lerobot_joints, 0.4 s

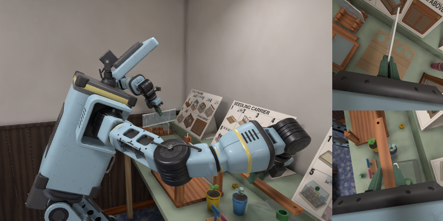R joints 92 71 -45 60 -76 110 -94, 466 -566 203, 3 52 -86, 100 -5 0, 29. L joints 136 56 -97 135 -105 91 95, 448 247 232, 48 14 -86, 29 -96 1, 3. Torso joints 424. Base. Camera -53 -1082 580, 37 90 -22, 93 -38 0
{"right_j1.pos": 91.5, "right_j2.pos": 71.4, "right_j3.pos": -45.2, "right_j4.pos": 60.1, "right_j5.pos": -75.7, "right_j6.pos": 110.3, "right_j7.pos": -93.7, "right_grip.pos": 26, "left_j1.pos": 135.6, "left_j2.pos": 56.3, "left_j3.pos": -97.2, "left_j4.pos": 135.2, "left_j5.pos": -104.9, "left_j6.pos": 91.4, "left_j7.pos": 95.2, "left_grip.pos": 3, "t1.pos": 424.2, "forward.pos": 0.0, "left.pos": 0.0, "turn_left.pos": 0.0}

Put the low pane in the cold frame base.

{"right_j1.pos": 91.6, "right_j2.pos": 71.4, "right_j3.pos": -45.2, "right_j4.pos": 60.1, "right_j5.pos": -75.7, "right_j6.pos": 110.4, "right_j7.pos": -93.7, "right_grip.pos": 0, "left_j1.pos": 137.2, "left_j2.pos": 48.9, "left_j3.pos": -93.7, "left_j4.pos": 137.5, "left_j5.pos": -100.6, "left_j6.pos": 87.1, "left_j7.pos": 89.1, "left_grip.pos": 0, "t1.pos": 424.1, "forward.pos": -0.1, "left.pos": -0.2, "turn_left.pos": 0.0}
